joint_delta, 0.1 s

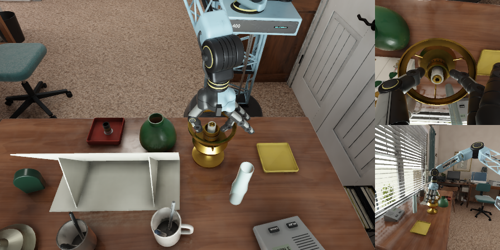R joints 53 55 57 100 -55 57 -69, 720 -177 163, 0 0 -100, -8 100 0, 58, tips 0 -42 175, 30 124 157, 0 39 178, -30 125 157. Torso joints 508. Camera 1240 -246 754, -66 -2 -75, -4 100 1

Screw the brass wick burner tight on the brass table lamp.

R499499499500500499504493t500505500i500500500m500495500r500500500
